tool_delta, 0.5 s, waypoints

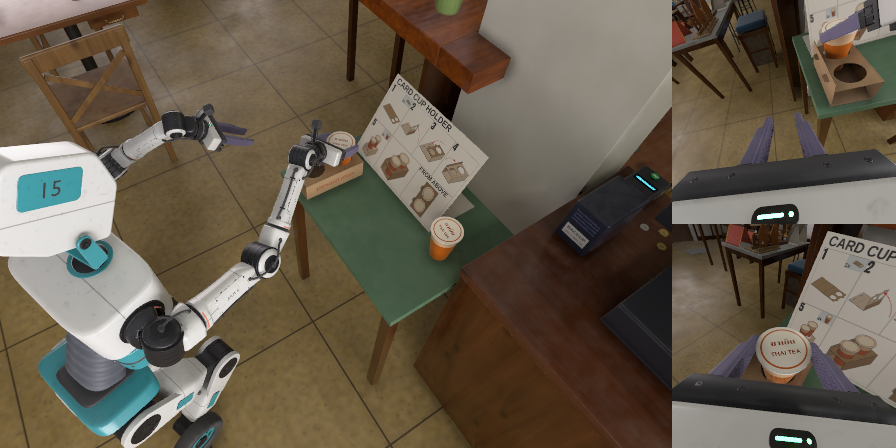R 29 1062 1026, 44 53 73, 86 0 -51, 93. L -283 1066 1051, 63 64 45, 51 10 -86, 40. Base. Camera 1952, 1 83 56, 100 -1 0

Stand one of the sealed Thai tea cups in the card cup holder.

R490499506500500500522 L500501500 B500500500
